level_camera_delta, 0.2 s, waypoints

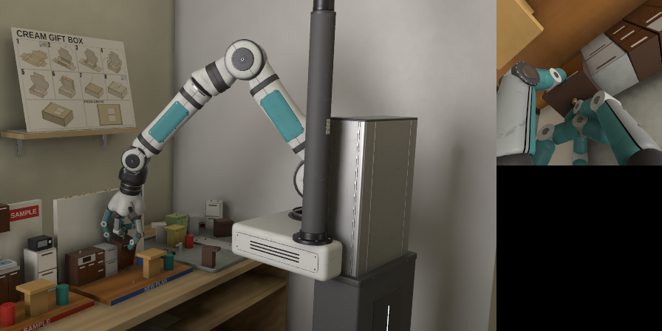R -355 431 1448, -20 97 13, -81 -24 53, 46, tips 0 -40 147, -14 4 121, 15 23 148, -14 22 148, 20 7 92. Base. Camera 534, 0 14 99, 100 -3 0

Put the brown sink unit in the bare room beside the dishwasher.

R500504500500500500485t500520492i498501498m495487494r506487494l500500501 B500500500
